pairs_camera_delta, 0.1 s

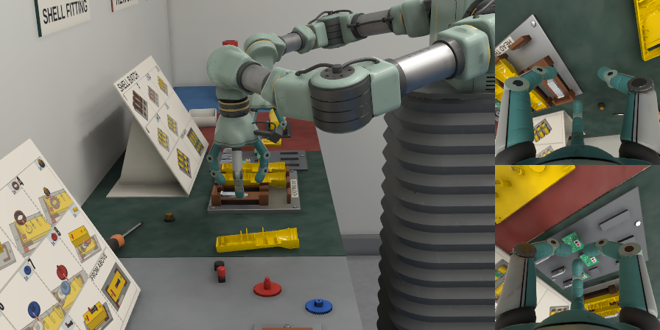R 40 -69 1740, 3 95 31, 46 26 -85, 20, tips 0 -18 133, 16 9 133, -15 9 133. L -16 35 1309, 6 91 40, 0 40 -91, 71, tips 0 43 147, 38 -22 147, -37 -21 147. Base. Camera 519, -3 -95 -31

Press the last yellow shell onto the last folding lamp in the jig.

R: position x=+0 y=+0 z=+0 grip=-1 thumb thumb_x=+0 thumb_y=+0 thumb_z=-1 index index_x=+0 index_y=+0 index_z=+0 middle middle_x=+0 middle_y=+0 middle_z=+0 | L: position x=+4 y=+25 z=-66 rotation rx=-3.2 ry=-0.1 rz=-1.1 grip=-1 thumb thumb_x=+0 thumb_y=+1 thumb_z=+0 index index_x=+0 index_y=+0 index_z=+0 middle middle_x=+0 middle_y=+0 middle_z=+0 | base forward=+0 left=+0 turn_left=+0.0
